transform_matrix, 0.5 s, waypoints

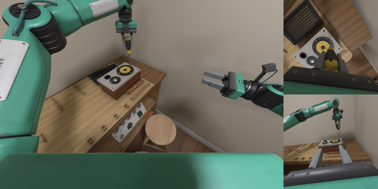R 448 -283 268, 50 87 0, 87 -50 0, 48. L 751 82 277, 0 1 -100, 4 -100 -1, 33. Base. Head 0 50. Camera 131 -2 538, 63 0 -77, 0 -100 0
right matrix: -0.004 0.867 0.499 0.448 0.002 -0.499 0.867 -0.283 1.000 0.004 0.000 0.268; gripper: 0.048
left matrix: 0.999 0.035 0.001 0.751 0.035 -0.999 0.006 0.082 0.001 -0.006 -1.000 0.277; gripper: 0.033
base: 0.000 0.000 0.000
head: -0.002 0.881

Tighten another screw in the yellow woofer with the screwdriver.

right matrix: 0.005 0.867 0.498 0.448 -0.001 -0.498 0.867 -0.283 1.000 -0.005 -0.002 0.268
left matrix: 0.451 -0.893 0.002 0.749 -0.893 -0.451 -0.002 0.084 0.002 -0.001 -1.000 0.275; gripper: 0.000
